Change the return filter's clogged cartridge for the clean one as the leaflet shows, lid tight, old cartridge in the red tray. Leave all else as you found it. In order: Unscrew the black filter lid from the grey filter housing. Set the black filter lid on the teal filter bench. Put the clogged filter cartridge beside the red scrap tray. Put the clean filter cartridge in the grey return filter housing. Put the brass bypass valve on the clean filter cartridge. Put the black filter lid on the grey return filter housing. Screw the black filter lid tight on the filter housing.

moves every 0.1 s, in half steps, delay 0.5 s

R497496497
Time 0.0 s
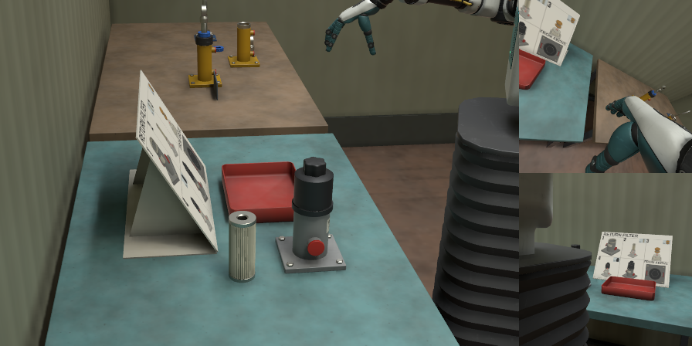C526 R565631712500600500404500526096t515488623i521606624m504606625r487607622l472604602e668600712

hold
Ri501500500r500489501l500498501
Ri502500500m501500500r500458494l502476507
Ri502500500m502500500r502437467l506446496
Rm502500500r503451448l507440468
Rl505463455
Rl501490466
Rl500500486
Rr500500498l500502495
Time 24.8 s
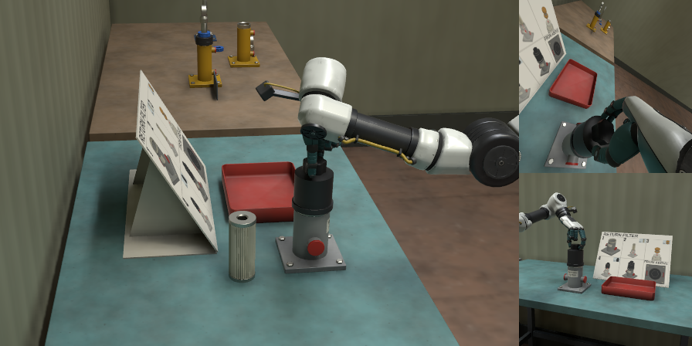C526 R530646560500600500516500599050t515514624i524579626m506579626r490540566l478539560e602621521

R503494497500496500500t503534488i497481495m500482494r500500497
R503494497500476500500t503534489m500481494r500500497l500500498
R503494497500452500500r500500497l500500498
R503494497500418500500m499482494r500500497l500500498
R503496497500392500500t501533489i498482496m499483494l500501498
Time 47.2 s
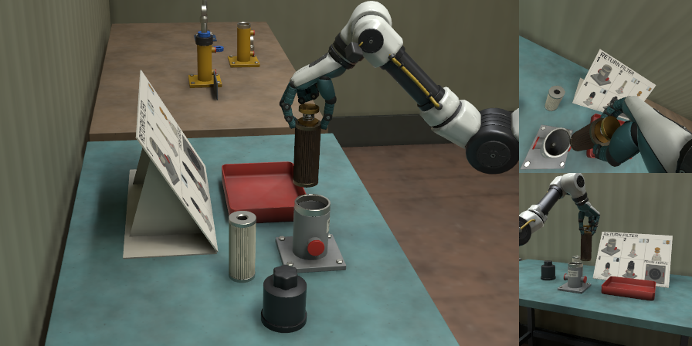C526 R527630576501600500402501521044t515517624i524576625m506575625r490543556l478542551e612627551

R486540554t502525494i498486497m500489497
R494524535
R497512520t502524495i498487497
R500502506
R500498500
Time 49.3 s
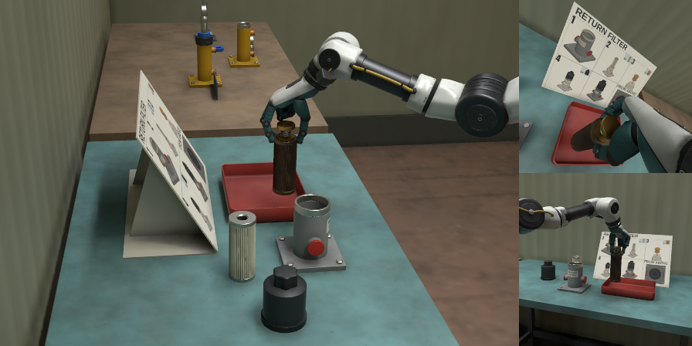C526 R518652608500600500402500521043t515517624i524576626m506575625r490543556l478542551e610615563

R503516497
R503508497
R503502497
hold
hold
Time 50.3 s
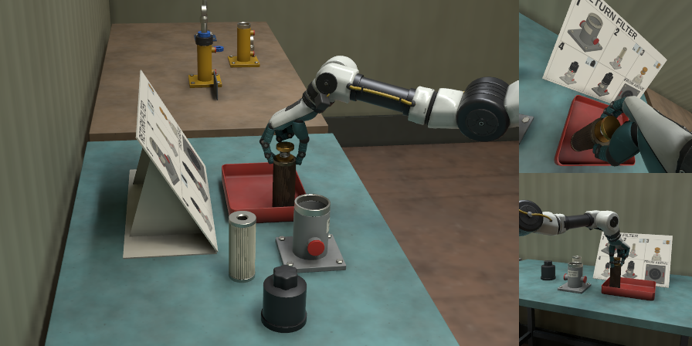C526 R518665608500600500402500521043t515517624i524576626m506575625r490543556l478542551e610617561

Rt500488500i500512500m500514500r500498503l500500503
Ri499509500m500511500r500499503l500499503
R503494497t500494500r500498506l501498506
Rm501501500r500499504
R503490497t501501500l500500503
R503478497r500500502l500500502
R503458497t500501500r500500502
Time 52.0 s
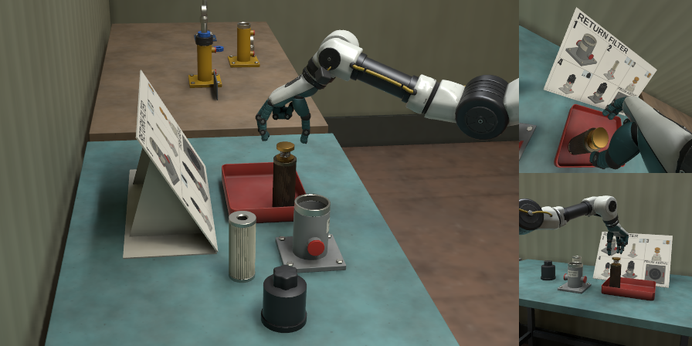C526 R517650603500600500402500522069t515505624i523589625m507589626r490541566l479539559e609616561

R464508381
R462510384
R463510386
R468508397
R476506415
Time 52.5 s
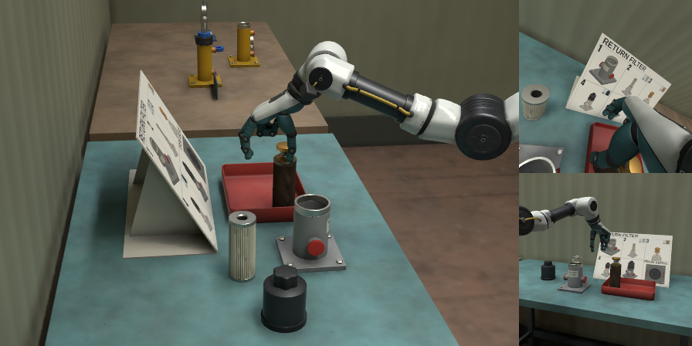C526 R508650577500600500402500522069t515505624i523589625m507589626r490540566l479539559e604620545

R483504440
R491502463
R496498480
hold
hold
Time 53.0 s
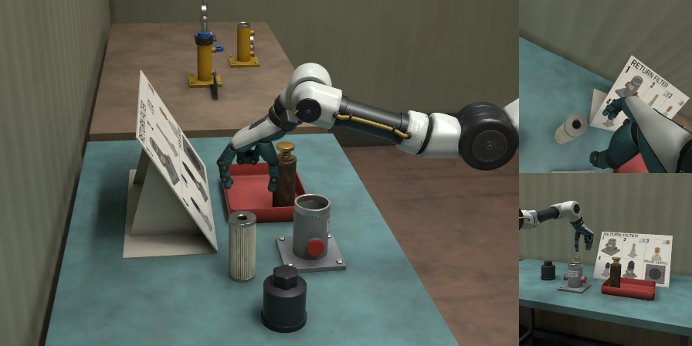C526 R499653550500600500402500521069t515505624i523589625m507589626r490540566l479539559e599617528

hold
R503506497t500502500i500499500m500499500
R503516497t500507500i500497500m500497499r500500499l500500499
R505534496t500503500i500499500m500499500r500501500l500499500
R503544497t500499500r500500501
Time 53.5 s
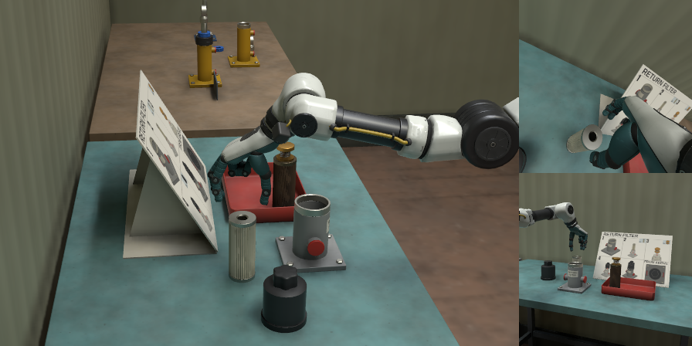C526 R496654541500600500402500521069t515505624i523589625m507589626r490540566l479539559e598614523

R505548496r500500501l500500501
R503536497t500506500i500494500m500494500
R503522497t500512500i500488500m500488500
R503512497t500512500i500488500m500488500
R503504497t501500500i500499500m500499500
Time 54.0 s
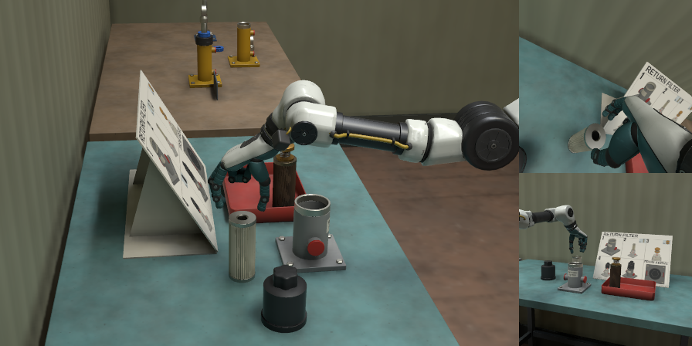C526 R496658541500600500402500521062t515509624i523587625m507587625r490540565l479539559e598614523

Rt501508499i500499500m499498499r500500499l500500499
Rt502522495i499492498m499491497r500500497l500500497
Rt503536489i499482496m499482494l501500497
Rt502532490r500500497
Rt502533490i498482496m500480494r500500497l501501497
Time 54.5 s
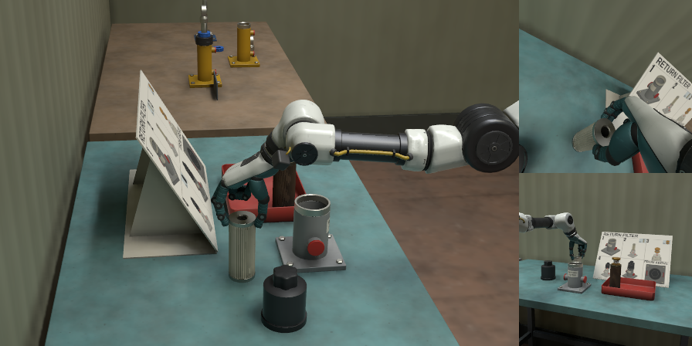C526 R496667541500600500402500521046t515516625i524576626m507577626r490540566l479539560e599615523

Rt502532490r500500497
Rt502531491i498483497m500481495r500500497l500500498
R502494499t501529491i499485497m500483495r500500497l500500498
Rt501527492i499487497m500485496l500500498
Rt500520495i499491498m500489497r500501497l500501498
Rt500516497i499493499m500490498l500501498
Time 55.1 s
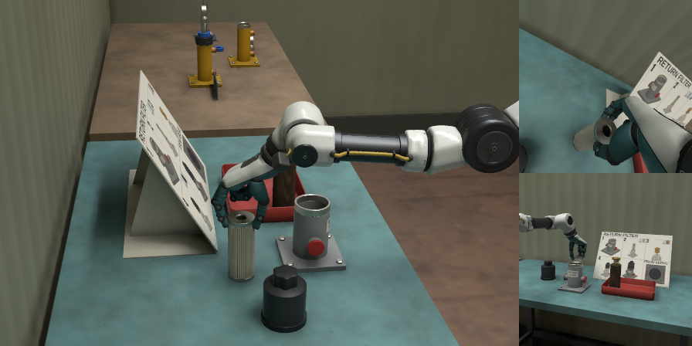C526 R496667540500600500402500521041t516520624i524576625m506577625r490540562l479539556e599616523

Rt500515497m500491498
R504488499t500519496i499492499m500489498r499501499l500501499
R504478499t501522495i499490498m500488497r499502499
R509458502t501526494i499488498m500486496
R518434505m500485496
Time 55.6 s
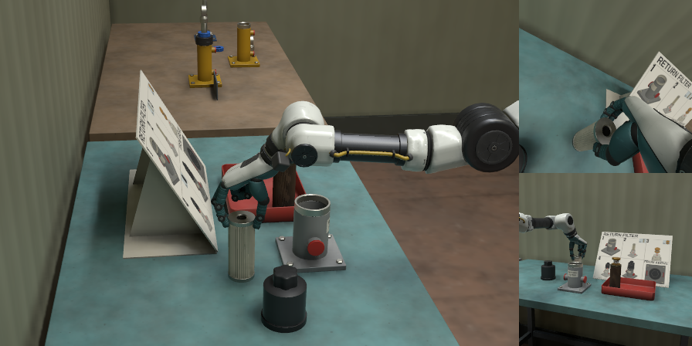C526 R496667541500600500402500521042t516519624i524575625m506577625r490540558l479540553e599615523

R533414513t502526493i498488498r500501500
R545406520
R556404528t502525494m499486496
R559404531
R567410537
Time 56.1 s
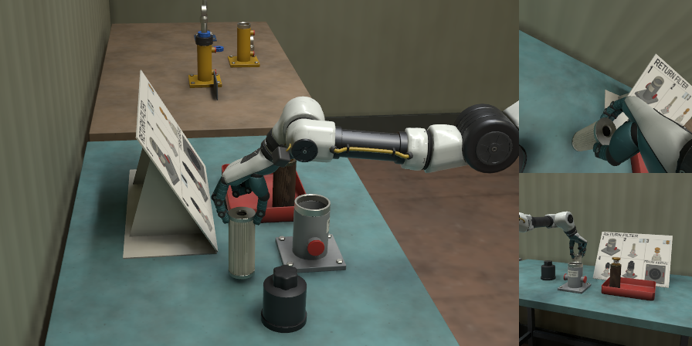C526 R496664541500600500402500521042t515519624i524575625m506577625r490542556l478542551e599616523

R574422539t501524494i499489498
R581440543t501523494m500487496
R586458544
R579474542i499490498
R564486534
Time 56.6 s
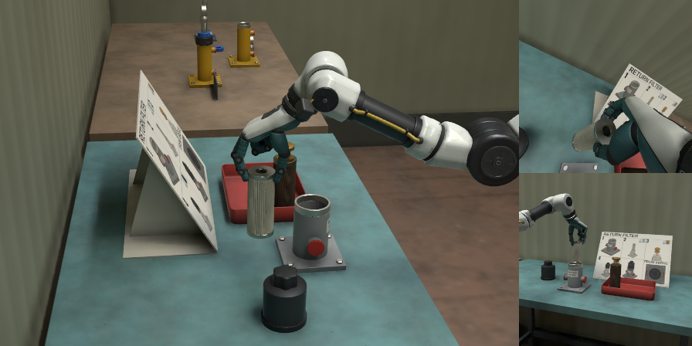C526 R506643546499600500402499522042t515519624i524575625m506577625r490543556l478542551e603623526

R542494521
R526498511
R514496504
hold
hold
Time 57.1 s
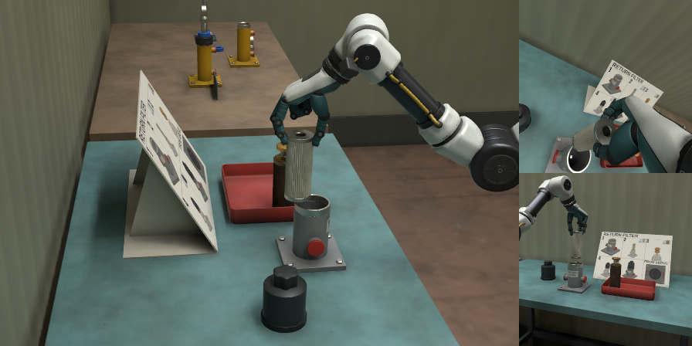C526 R524631557499600500402499522042t515519624i524575625m506577625r490543556l478542551e609630535

hold
hold
hold
R501498498
hold
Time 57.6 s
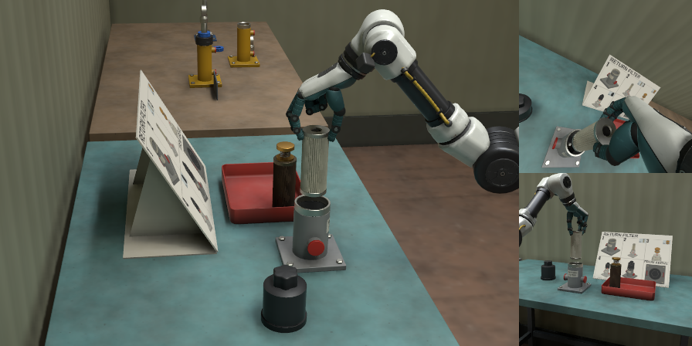C526 R530630560500600500402500521042t515519624i524575625m506577625r490543556l478542551e612633540

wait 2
R501506498
R503520495
R503542495
R503558495
R501572498
R501576498
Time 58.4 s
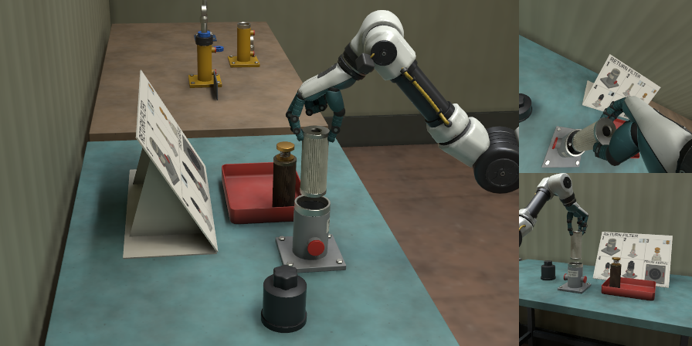C526 R530631560500600500402500521042t515519624i524575625m506577625r490543556l478542551e612633540

R501572498
R503568497
R503554497
R503540497
R501528498
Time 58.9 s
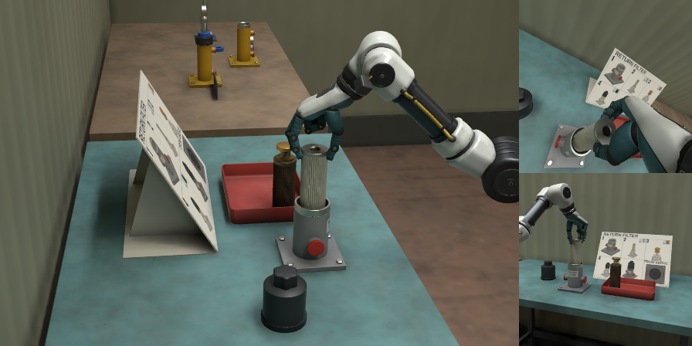C526 R530642560500600500402500521042t515519624i524575625m506577625r490543556l478542551e617638539

R502524499
R502518499
R501512498
hold
hold
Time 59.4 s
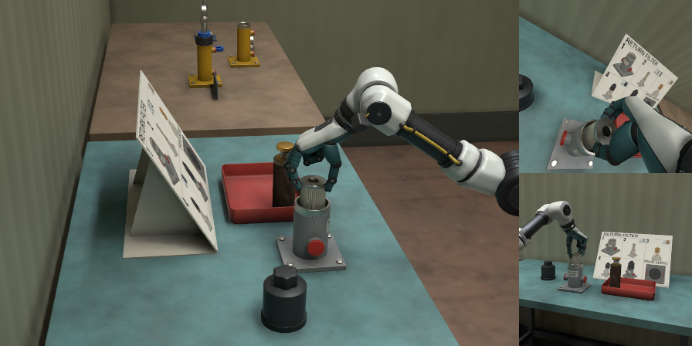C526 R530658560500600500402500521042t515519624i524575625m506577625r490543556l478542551e623644538

hold
Rt500518497i499492499m501490498
R502498499t500506499i500497499m500497499
Rt500499500i500501500m500501500
Rt500497500i500504500m499503500
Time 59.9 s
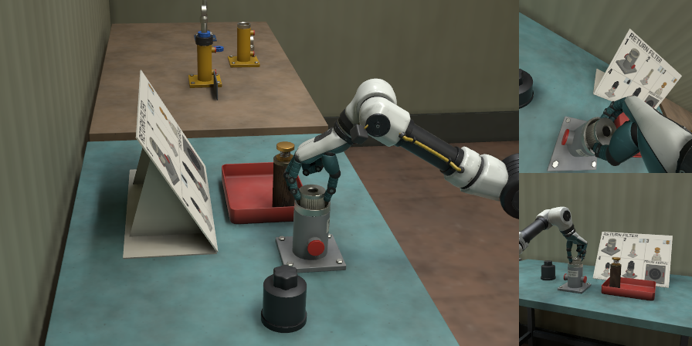C526 R530662560500600500402500521042t515519624i524575625m506577625r490543556l478542551e625645538

Rt500496500i500505500m500505500
Rt500488500i500512500m500512500r500498503l500498504
Rt500490500i500509500m500508500r500497504l500499503
Rt500494500m500504500r500500505l501498506
Rr500499503l501499504
R501492498t500503500i500499500r500499506l501499505
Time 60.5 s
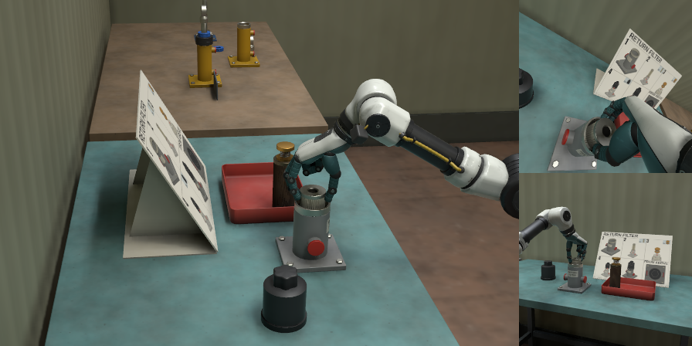C526 R530662560500600500402500522046t515516624i524576625m506578625r490543556l478542551e625645538

R501482498t500511500i499494500m500496500r500499503l500500502
R502466499t500502500i500499500m501499500r500500503l500500502
R500450506t500512499i500493500m500493499r500501500l500500499
R495442520t500498500i500499500m500498500r500500501l501500500
R489450549
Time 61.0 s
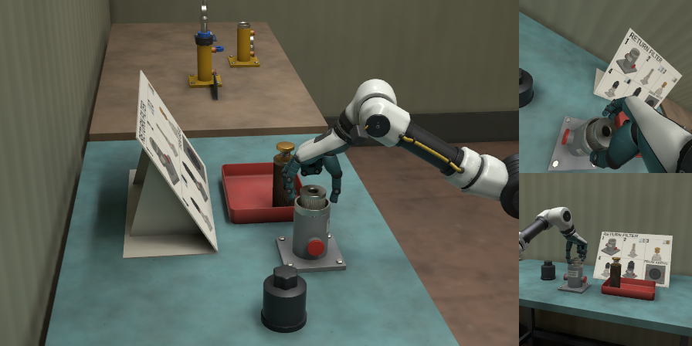C526 R530663560500600500402500522067t515506624i524587625m506588625r490541561l479539557e625645538

R483464578i500502500l500500501
R477476600
R475478607
R473480610
R475480607
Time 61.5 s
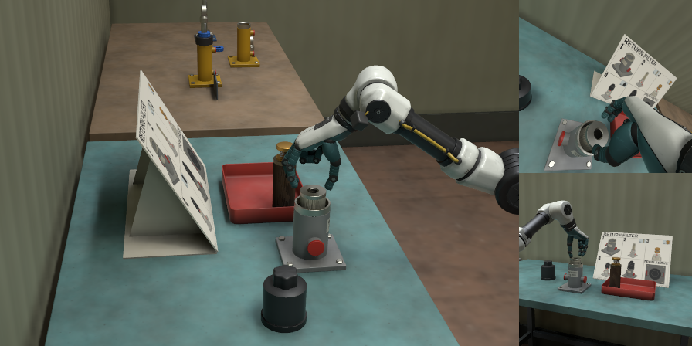C526 R530656561500600500402500521052t515516624i524581625m506583625r490540565l479539559e622643540

R476480603
R479482593
R484484573
R488488553
R494492531
